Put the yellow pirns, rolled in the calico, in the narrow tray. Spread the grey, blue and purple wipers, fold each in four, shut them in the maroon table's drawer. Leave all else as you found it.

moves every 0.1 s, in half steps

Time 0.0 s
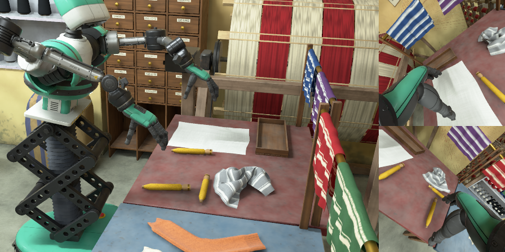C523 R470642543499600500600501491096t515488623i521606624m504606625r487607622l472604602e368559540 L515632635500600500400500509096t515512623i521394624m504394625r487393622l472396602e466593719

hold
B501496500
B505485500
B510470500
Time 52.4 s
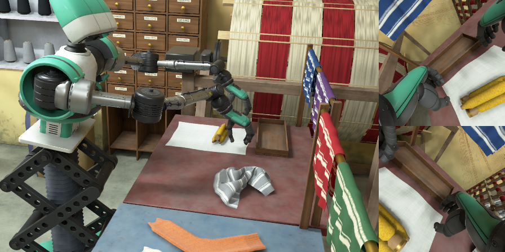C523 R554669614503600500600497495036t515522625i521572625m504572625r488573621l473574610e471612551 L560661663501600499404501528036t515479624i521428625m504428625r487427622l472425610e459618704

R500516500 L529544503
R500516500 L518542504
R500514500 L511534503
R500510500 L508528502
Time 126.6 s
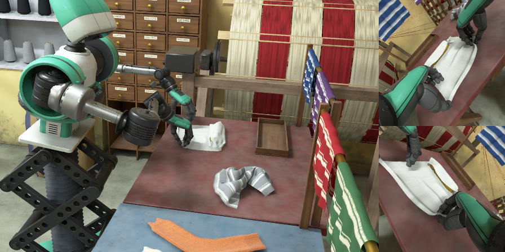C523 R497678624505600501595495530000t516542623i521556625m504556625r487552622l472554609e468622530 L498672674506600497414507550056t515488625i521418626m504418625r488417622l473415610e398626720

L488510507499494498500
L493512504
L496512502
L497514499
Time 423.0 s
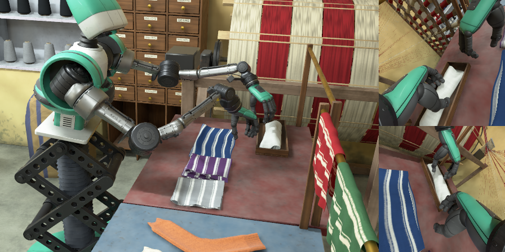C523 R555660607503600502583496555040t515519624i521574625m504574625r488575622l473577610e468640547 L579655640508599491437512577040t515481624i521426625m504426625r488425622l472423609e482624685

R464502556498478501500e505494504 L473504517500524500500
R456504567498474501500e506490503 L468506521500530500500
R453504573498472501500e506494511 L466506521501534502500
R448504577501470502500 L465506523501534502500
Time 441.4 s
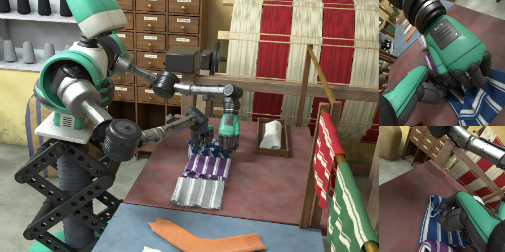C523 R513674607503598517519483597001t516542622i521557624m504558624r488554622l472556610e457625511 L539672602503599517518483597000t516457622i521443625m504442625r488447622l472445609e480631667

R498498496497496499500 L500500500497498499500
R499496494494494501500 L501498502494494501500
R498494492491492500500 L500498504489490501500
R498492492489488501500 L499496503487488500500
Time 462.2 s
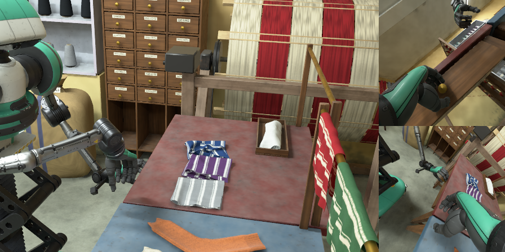C523 R451662514498600492518508598040t515519625i521574625m504574625r488575622l472577609e385614441 L465701591592522468486595527040t515480624i521426625m504426625r488426622l473424610e366661651

Lt500498500i500502500r500502500l499500500
L504500498t500496500i500505500m500505500r500505500l500504500
L506500499t500497500i500504500m500505500r500505500l500504500
Li500504500l500504500
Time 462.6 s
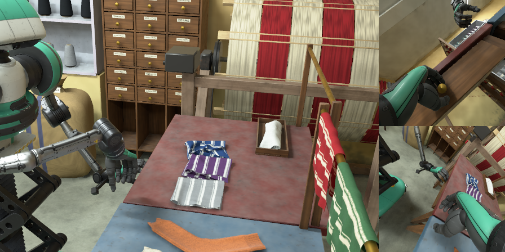C523 R451662514498600492518508598040t515519625i521574625m504574625r488575622l472577609e385614441 L466701591592522468486595527031t515476624i521430625m504431625r488432622l473429610e366661651

L504502500t500497500i500504500m500504500l500504500
Lt500497500i500504500m500504500r500503500l500505500
Lt500496500i500504500m500504501r500503500
Lt500496500i500504500
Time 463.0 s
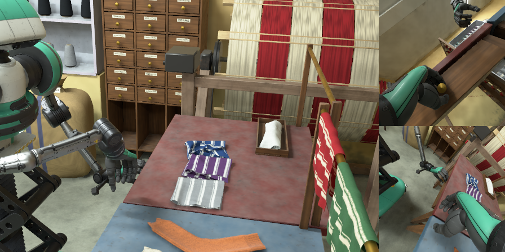C523 R451662514498600492518508598040t515519625i521574625m504574625r488575622l472577609e385614441 L466701590592522468486595527022t515472624i521435625m504436625r488436621l472434610e366661650

Lt500498500i500501500m500499500
Lt500493498i500504499m500501499
Lt501486496i500508498m500503499
Lt501483494i500510497m500505499r500505500l500505500
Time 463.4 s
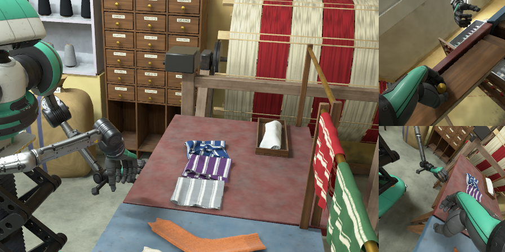C523 R451662514498600492518508598040t515519625i521574625m504574625r488575622l472577609e385614441 L467701590592522468486595527014t515466623i521438625m504438624r488437621l472435610e367661650

Lt501488496i500508497
Lt501490497i499508498l500505500
Lt501492498i499507498
Lt502485495i499511497m500502500
Lt502479492i499513495m500503499r500499501
Lt503479491i499514495m500503499
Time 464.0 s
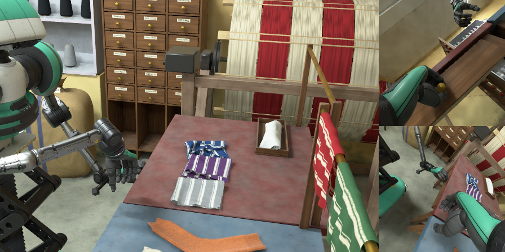C523 R451662514498600492518508598040t515519625i521574625m504574625r488575622l472577609e385614441 L467702590592523468486595527008t515464623i521439625m504442624r488443621l472441610e367661650

Lt503478491i499515495m500504499r500501501l500502500
Lt503478491
Li500516494
hold
Lt502485495i500512496m500501500
L498496501500500500500i499511496
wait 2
L494498501t502483494i499512496
L492498502t502482493i499513496m501502499r499500501l500502500
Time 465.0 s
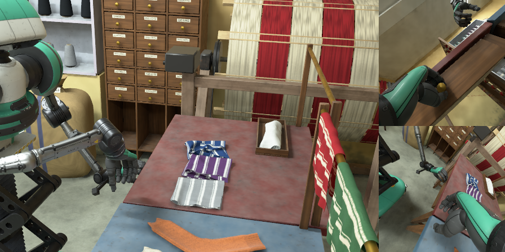C523 R451662514498600492518508598040t515519625i521574625m504574625r488575622l472577609e385614441 L467702590592522469486595527007t516464623i522440625m504444624r488445621l472443610e366661650

L489498501t502480492i498514495
L489498501t502478492i498516495m501503499
L488498502t503476490i498517494
L488498504
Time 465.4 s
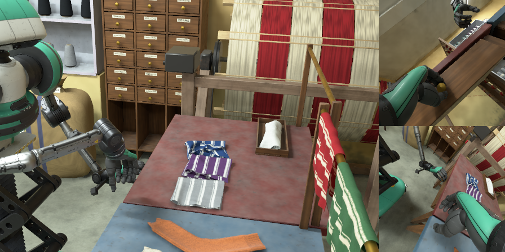C523 R451662514498600492518508598040t515519625i521574625m504574625r488575622l472577609e385614441 L465702591592522469486595527007t515463623i521440626m504444624r487446622l472445610e365661651

L490498503t503479491i499516494
Lt502480492i500514495
Lt502482493m500502499
hold
Lt502483494
Lt502484494i498513495
L496498500m500501499r500499500
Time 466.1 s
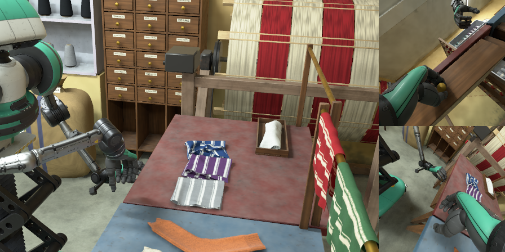C523 R451662514498600492518508598040t515519625i521574625m504574625r488575622l472577609e385614441 L464702591592522469486595527007t516464624i522440626m504445624r487446622l472445610e365661651

L492498502
L486498503e497492511
L478498505t502483493i499514495
L469498505t502482493m500502500
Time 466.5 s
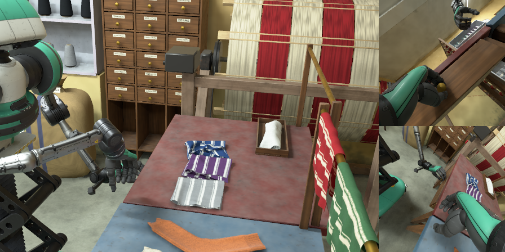C523 R451662514498600492518508598040t515519625i521574625m504574625r488575622l472577609e385614441 L462702591592522469486595527007t515464623i521440626m504444624r487446622l472445610e364660652

L461498507t502481493
L456498510i500515494m500502499
L453498509
L453498509t502484494i499513495m500501499
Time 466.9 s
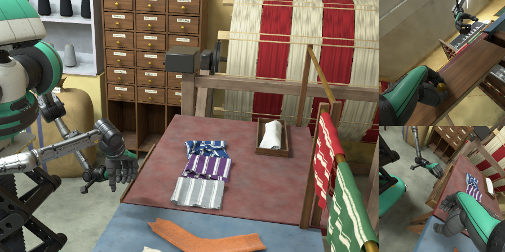C523 R451662514498600492518508598040t515519625i521574625m504574625r488575622l472577609e385614441 L454702593592522469486595527006t515464623i522440625m504445624r487446621l472445610e359658655

L455498508t502486495i498511496
L455498508t502488496i499510497m500500501
L455496508t502485495i499512496
L455496508t502483493i499514495m500501499
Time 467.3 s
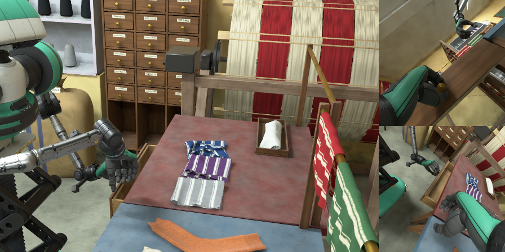C523 R451662514498600492518508598040t515519625i521574625m504574625r488575622l472577609e385614441 L445702595592523469486595527007t515464624i521440626m504445624r487446622l472445610e355655657

L455498508t502485495i499512496m500500499r500501500
L459498508t502488496i499510497m500499500
L465498507
L474498507t502487495i499511496
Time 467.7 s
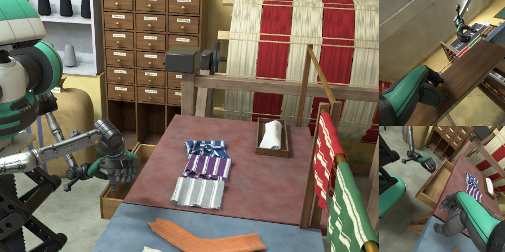C523 R451662514498600492518508598040t515519625i521574625m504574625r488575622l472577609e385614441 L437702596592522469486595527008t515464624i521440626m504444624r487446622l472445610e351652659

L482498505t502485495i499512496m500501500
L490498503t502483494i499513495
Lt502480493i499514495m500502499
hold
Li500515495m501503499
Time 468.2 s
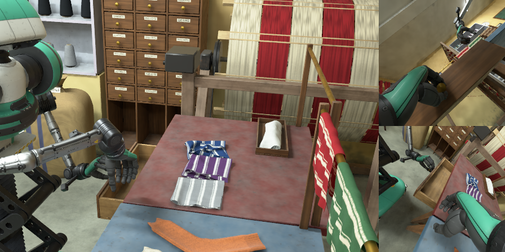C523 R451662514498600492518508598040t515519625i521574625m504574625r488575622l472577609e385614441 L435702596592522469486595527006t515464624i521440626m504445624r487447621l472445610e350652659

hold
L496496502t502482493i499514495m500502499
L494498501t502483494m500501500
L490498503t502484494i498513495
L484498504t502485495
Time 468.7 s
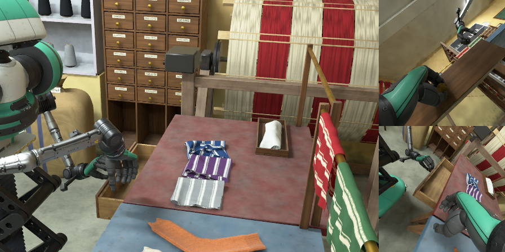C523 R451662514498600492518508598040t515519625i521574625m504574625r488575622l472577609e385614441 L434702597592522469486595527007t515464624i521440626m504445624r487447621l472445610e350651659

L476498506i500512496
L470498507t502486495i500511496
L465498507i500512496e492486511
L464498508m500500499
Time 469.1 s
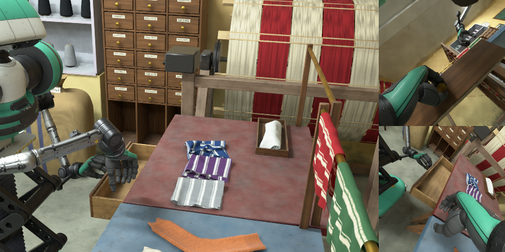C523 R451662514498600492518508598040t515519625i521574625m504574625r488575622l472577609e385614441 L428702598592522469486595527007t516464624i522440626m504445624r487447621l472445610e348650661

L465498507
L467498506t501487496i498511496m500499500
L467498506t501484494i498512495m500501500
L472498506t501483494i498513495
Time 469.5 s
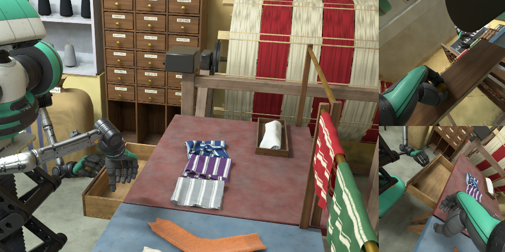C523 R451662514498600492518508598040t515519625i521574625m504574625r488575622l472577609e385614441 L422702599592522469486595527007t516464624i521440625m504445624r487447621l472445610e346647662

L474498507
L478496505t502482494
L480496506
L488498504
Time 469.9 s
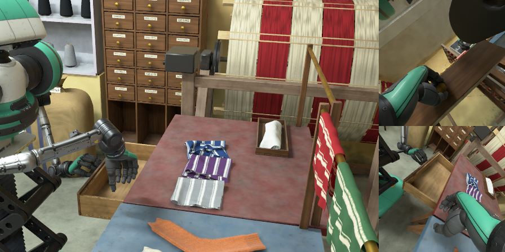C523 R451662514498600492518508598040t515519625i521574625m504574625r488575622l472577609e385614441 L418702600592523469486595527007t516464624i521440625m504445624r487447621l472445610e344646662

Lt502483494
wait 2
L495496503t502484494i500512496
L490496503
L487498505t501485495i499512496
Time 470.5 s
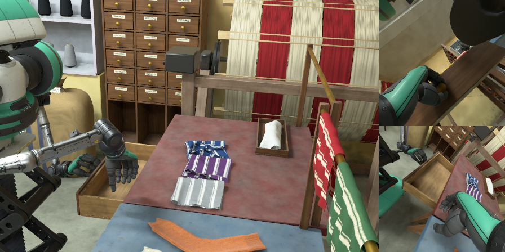C523 R451662514498600492518508598040t515519625i521574625m504574625r488575622l472577609e385614441 L417702600592523469486595527007t516464624i522440625m504445624r487447621l472445610e343646663

L486498503
L484498504
L486496503
L490498503
